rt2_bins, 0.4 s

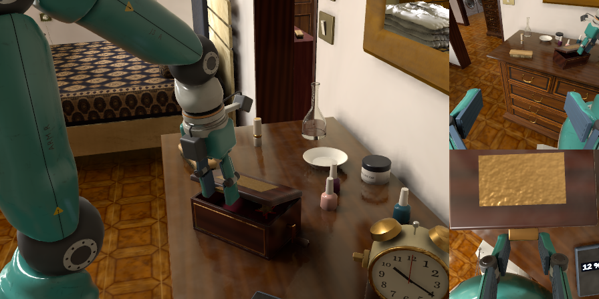R 149 -443 120, 9 -14 -99, -82 -58 1, 36. L 335 53 296, 24 -93 -28, -97 -24 -3, 96. Camera -500 -264 508, 87 -26 -42, -30 -95 -5

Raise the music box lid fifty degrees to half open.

0 138 113 159 128 128 128 187 128 128 128 128 128 128 0
